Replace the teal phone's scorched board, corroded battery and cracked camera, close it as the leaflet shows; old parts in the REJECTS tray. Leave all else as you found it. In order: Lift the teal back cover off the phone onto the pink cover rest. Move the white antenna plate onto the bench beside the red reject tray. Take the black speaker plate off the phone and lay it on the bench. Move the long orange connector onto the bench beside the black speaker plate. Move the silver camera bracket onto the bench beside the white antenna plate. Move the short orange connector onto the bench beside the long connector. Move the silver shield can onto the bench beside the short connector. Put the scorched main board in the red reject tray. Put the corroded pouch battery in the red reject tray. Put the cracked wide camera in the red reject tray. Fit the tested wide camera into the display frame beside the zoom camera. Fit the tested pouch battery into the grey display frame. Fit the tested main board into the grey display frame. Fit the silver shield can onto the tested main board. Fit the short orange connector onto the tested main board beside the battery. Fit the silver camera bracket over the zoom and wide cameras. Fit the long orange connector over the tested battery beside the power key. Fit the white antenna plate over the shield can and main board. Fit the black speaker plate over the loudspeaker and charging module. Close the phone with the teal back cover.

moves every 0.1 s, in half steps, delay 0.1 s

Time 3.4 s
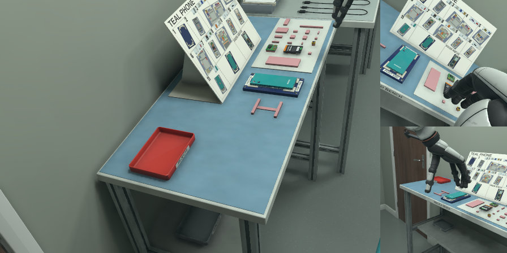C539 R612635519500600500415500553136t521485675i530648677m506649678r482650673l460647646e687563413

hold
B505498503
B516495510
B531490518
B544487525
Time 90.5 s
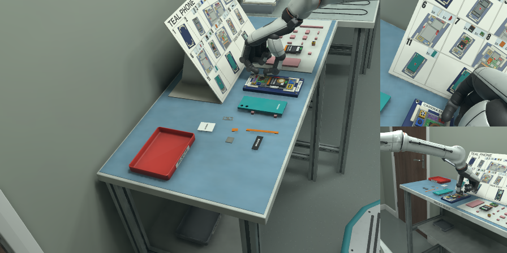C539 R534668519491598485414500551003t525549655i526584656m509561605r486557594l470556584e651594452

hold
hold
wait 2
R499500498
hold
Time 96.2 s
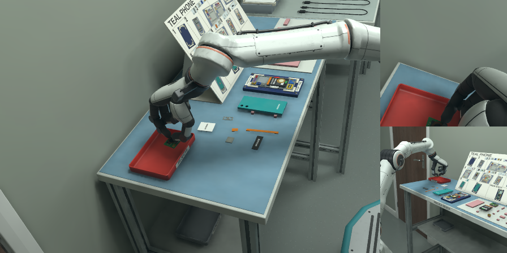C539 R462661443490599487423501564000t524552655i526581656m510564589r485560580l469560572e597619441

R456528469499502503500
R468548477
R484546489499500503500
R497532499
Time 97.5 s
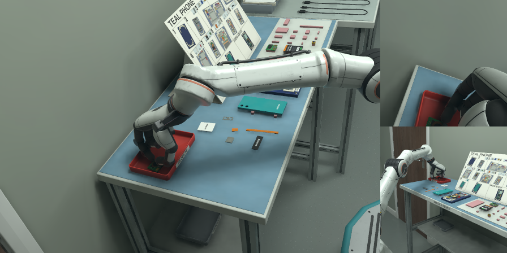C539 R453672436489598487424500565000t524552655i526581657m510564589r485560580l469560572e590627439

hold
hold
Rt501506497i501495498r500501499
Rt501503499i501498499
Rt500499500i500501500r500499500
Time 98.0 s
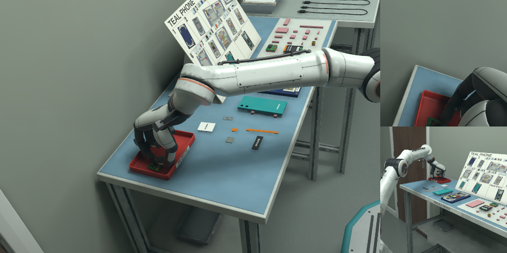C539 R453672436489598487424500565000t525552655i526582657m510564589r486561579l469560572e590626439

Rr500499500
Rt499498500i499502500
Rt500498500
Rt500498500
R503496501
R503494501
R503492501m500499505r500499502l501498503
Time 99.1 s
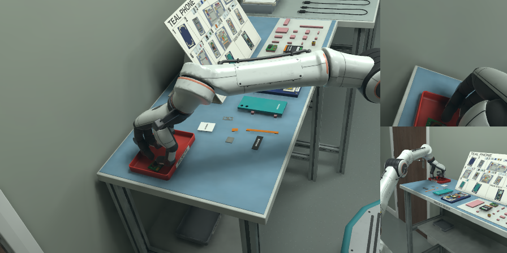C539 R453672436489598487424500565003t524549655i525584657m509562598r486558588l469556580e590627439

R503490501t500494500i499506500m500501505r500500503l500500502
R503476501t500488501i499511500m500500503l501500502
R510458507500504500500t499486500i498513499m500500503r500500503l501500502
R519444513500508500500m500499502r500500503l501500502
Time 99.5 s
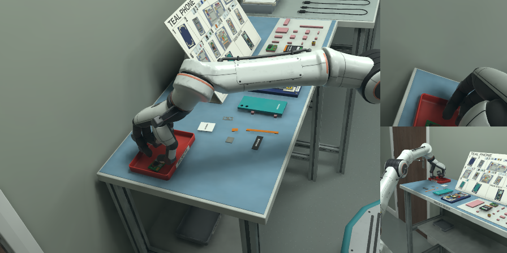C539 R453667437489598487424500565018t524539655i524594657m509563603r486557591l470556582e590627439

R539450529500514500500m500499502l500499502
R559472544500522500500
R572492553500528500500
R581498558502532499500
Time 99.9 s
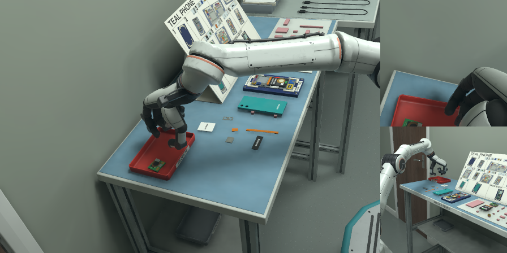C539 R464661445486598488435500576024t523535655i524598656m509562605r486557594l469555584e600616441

R588498564501534497500l501500500
R588498564501534497500
R584500566501534497500
R583500568501534497500
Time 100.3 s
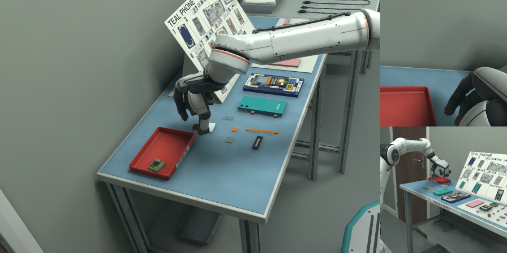C539 R482661460482598492457500590025t523534655i524598656m509562605r486557594l470555584e615605444

R584498570502536495500
R582498571502536495500
R582500571501534497500
R582500571501534497500
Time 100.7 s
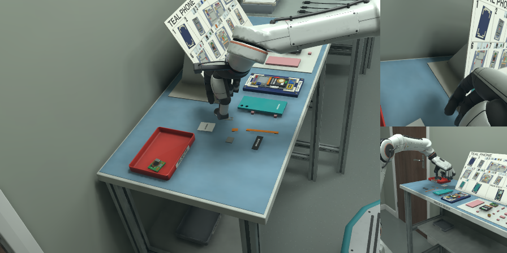C539 R499661475481598496482500598025t523534655i524598656m509562605r486557594l470556584e626600446

R583498573501536497500
R582498571500536496500
R582500571500536496500
R582500571503536497500
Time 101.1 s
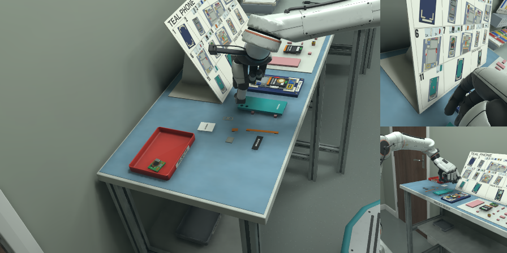C539 R517661491481598500508501600025t523534655i524598656m509562605r486557594l470556584e634597448

R579500570503534497500
R579500570500534496500
R576504567500534496500
R565514557501528497500
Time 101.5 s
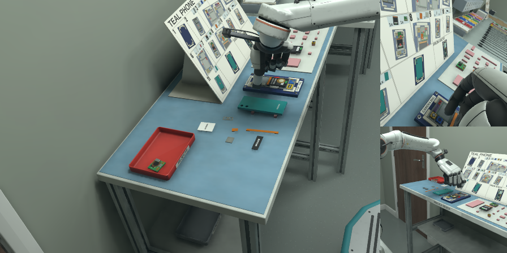C539 R533661506482598505533501594025t523534655i524598656m509562605r486557594l470555584e640596450

R549528542501522497500
R525532522
R507528506
hold
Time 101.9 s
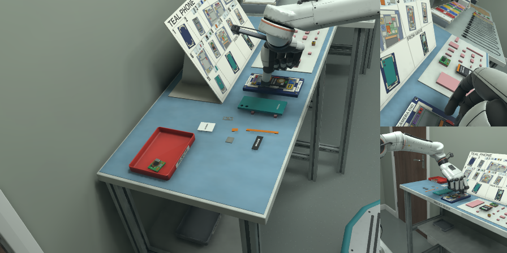C539 R540667511484598507542501591025t523534655i524598656m509562605r486557594l470555584e641596451

hold
hold
hold
R500508500
R500516500
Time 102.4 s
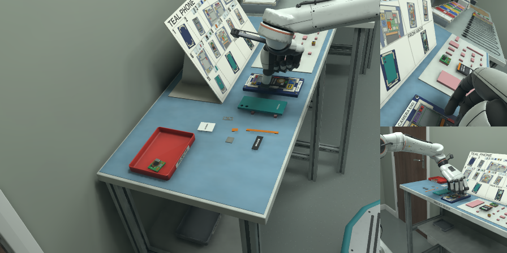C539 R540668511484598507542500591025t523534655i524598656m509562605r486557594l470555584e640596451

hold
R503502501
hold
hold
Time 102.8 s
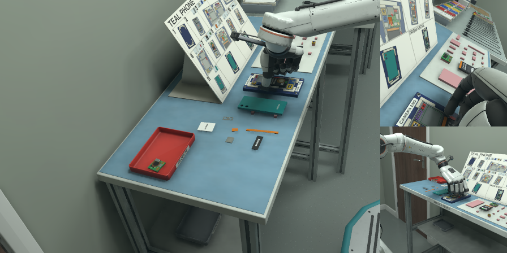C539 R539670511484598507542500591025t523534655i524598656m509562605r486557594l470555584e640596451

Rt500504500i500498500
Rt501506500i501495500
hold
Rt500499500i500495500
Rt500500499i500499499
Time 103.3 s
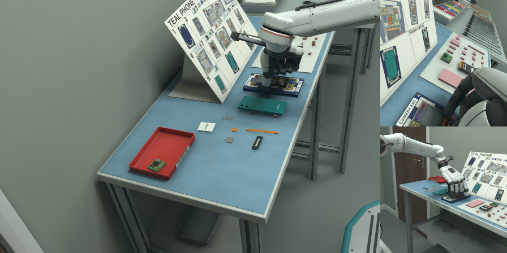C539 R539670511484598507542500591021t524537655i524595657m509562605r486557594l470555584e640596451

Rt500503498i500497498m500500497r500500497l500500498
Rt501506498i501495498m500500495r500500496l501500496
Rr500500496
Rt500506498i501494498m500500495r500500496l501501496
Rt500507498m500500496r500500496l501501496
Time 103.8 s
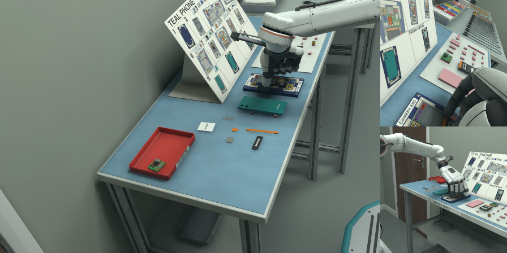C539 R539670511484598507542500591021t524537655i524595656m509562600r486557590l470556581e640596451

Rm500500496r500501496
Rm500500496r500501496l500501497
Rm500500496r500501496l500501497
Rm500500496r499501496l500501497
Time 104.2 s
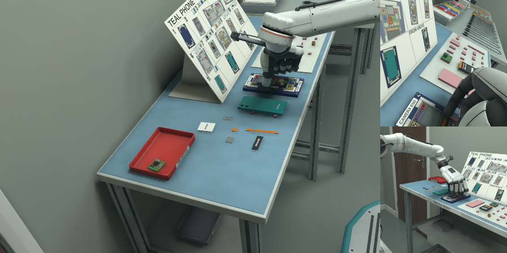C539 R539670511484598507542500591021t524537655i524596656m509562595r486558585l470557576e640596451

Rm500500496r499501496l500501497
hold
Rm500502498r500502498l500501498
hold
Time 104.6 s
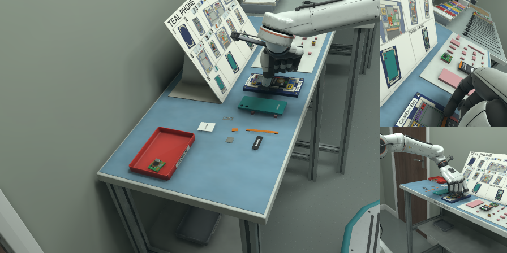C539 R539670511484598507542500591021t524537655i524596656m509563590r486559580l469559573e640596451

hold
R502496499
R502494499
R502490499
R500480500
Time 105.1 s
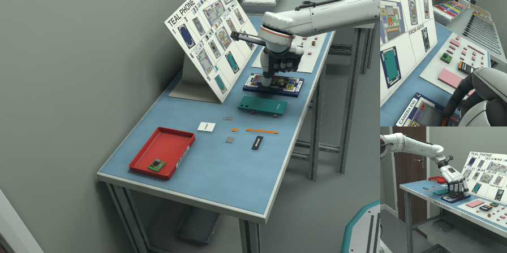C539 R539669511484598507542500591022t524537655i524596656m509564590r486560580l469559572e640596451

R499470498m500500499r499501499
R484462483500494500500
R464462463500486500500
R443478445500478500500
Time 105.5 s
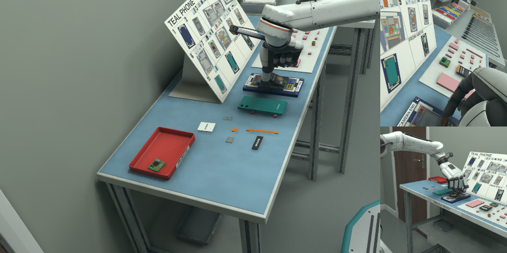C539 R537662509484598507539500592022t523537655i524596656m509564589r485561579l469559572e639596450

R430494435500472500500
R424500429500470500500
R425498424499468503500
R425498426499468503500
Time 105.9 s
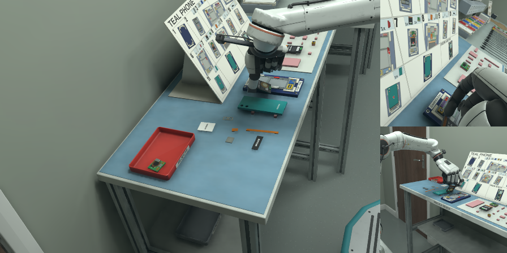C539 R521661494484599504519499598022t523537655i524596656m509564589r485561579l469559572e632598448

R424498427499468503500
R421500430499468503500
R418498434497470503500
R413498438497468503500
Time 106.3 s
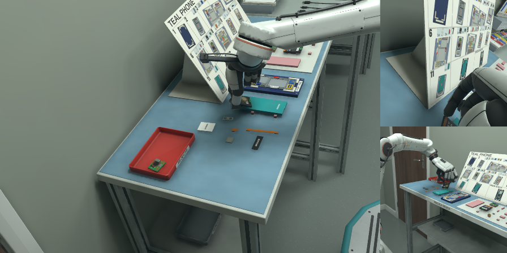C539 R504661478484599500496499600022t523537655i524596656m509564589r485561579l469559572e622602446

R412498445499468503500
R410498446497468503500
R410498446497470503500
R408498447497468503500
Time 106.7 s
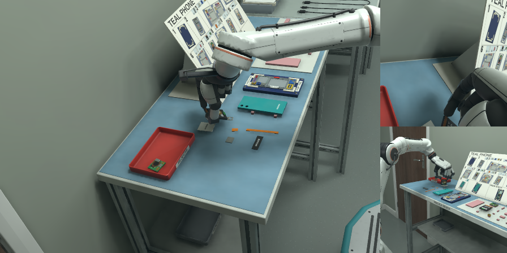C539 R484661465485599495473500596022t523537655i524596656m509564589r485561579l469559572e608610443

R410498446500468504500
R420498453498472505500
R427498458498476505500
R436508465498480505500
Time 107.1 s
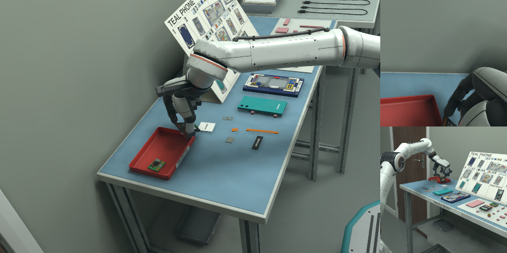C539 R466661453487599492453501588022t523537655i524596656m509564589r485561579l469559572e593623440

R450532472497484503500
R468546482499488503500
R485542491
R497528499
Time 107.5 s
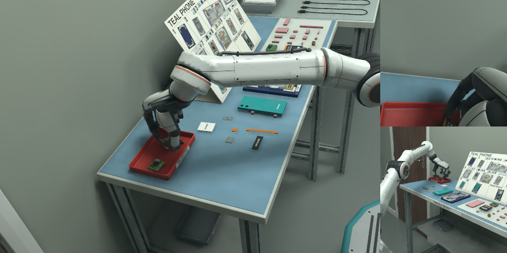C539 R456669448488599491444501583018t524540654i524593655m509564589r485561579l469559572e588629439

R501516502t500503500i500497500
R501506502499500503500t500496502i499502502m500498508r500498507l501498506
Rt500500502i500498502m500498517r500497515l501496513
Rt500502501i500498502
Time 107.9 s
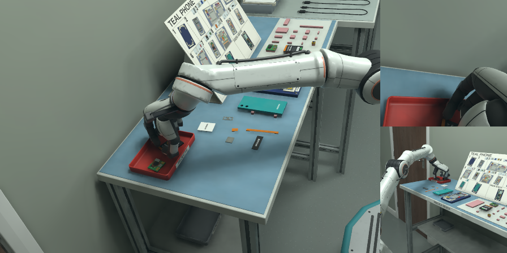C539 R456672447486599490444500583012t524543653i525589655m509562593r486559583l469558575e589628439

Rt500504501i500496501r500499508
R503498501t500505500i500495500
Ri500495500
Rt500503500i500495500
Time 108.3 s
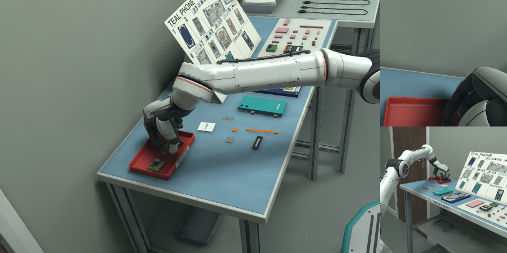C539 R456672447486599490444500583005t524547654i525585657m509562605r486557594l470555585e589628439

Rt500502500i500495500
Rt500503500i500495500
R503496501t500499500i500501500
R503486501t500502499i500500499m500500498r500500497l501501498
